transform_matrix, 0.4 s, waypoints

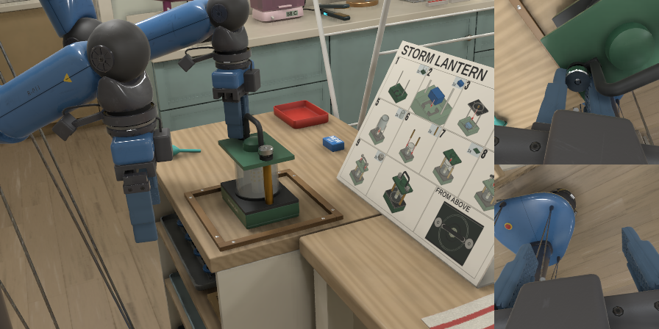R 312 -334 160, 1 0 -100, 0 -100 0, 94. L 465 5 143, 0 0 -100, -44 -90 0, 23. Base. Camera 404 -1067 539, 6 91 -40, 99 -10 -8
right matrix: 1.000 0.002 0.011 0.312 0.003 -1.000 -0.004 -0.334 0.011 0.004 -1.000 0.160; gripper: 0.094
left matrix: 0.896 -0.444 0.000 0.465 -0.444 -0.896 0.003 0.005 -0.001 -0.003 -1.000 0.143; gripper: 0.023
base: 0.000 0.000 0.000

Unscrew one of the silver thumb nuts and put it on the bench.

right matrix: 1.000 0.003 0.011 0.312 0.003 -1.000 -0.005 -0.334 0.011 0.005 -1.000 0.160
left matrix: 0.571 -0.821 0.001 0.468 -0.821 -0.571 0.003 0.009 -0.002 -0.003 -1.000 0.143; gripper: 0.035
